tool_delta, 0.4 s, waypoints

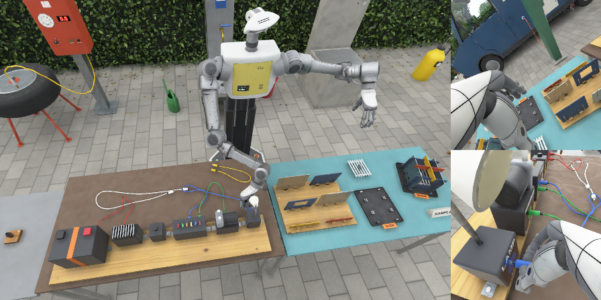R 147 1259 552, 25 84 -49, -97 22 -10, 0, tips 18 39 122, 20 62 123, 7 49 67, -12 46 60. L 700 871 897, 0 100 0, -14 0 99, 104, tips 9 10 133, 25 -112 135, 6 -113 135, -11 -113 131. Base. Camera 2114, 0 79 61, 100 -1 0

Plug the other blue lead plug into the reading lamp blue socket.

R511499508500500500499t504526487i505476484m500500500r500500500 L500499500
